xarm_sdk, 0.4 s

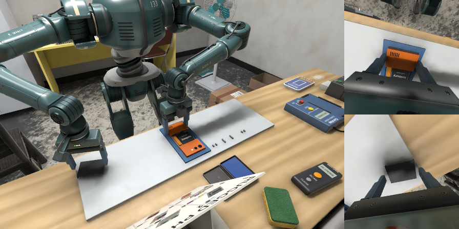R 405 -332 44, 0 0 -100, -35 -94 0, 88. L 391 -1 39, 0 0 -100, 1 100 0, 79. Base. Camera 869 -296 533, -68 40 -61, 51 86 -1
right.set_servo_cartesian([404.5, -332.1, 44.0, 179.9, 0.2, -20.6])
right.set_gripper_position(681)
left.set_servo_cartesian([391.2, -1.3, 38.9, 179.8, 0.0, 179.7])
left.set_gripper_position(611)
base.move(0.0, 0.0, 0.0)

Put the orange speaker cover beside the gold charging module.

right.set_servo_cartesian([404.5, -331.9, 44.1, 179.9, 0.2, -20.6])
left.set_servo_cartesian([391.1, -0.5, 34.4, 179.8, 0.0, 179.7])
left.set_gripper_position(563)
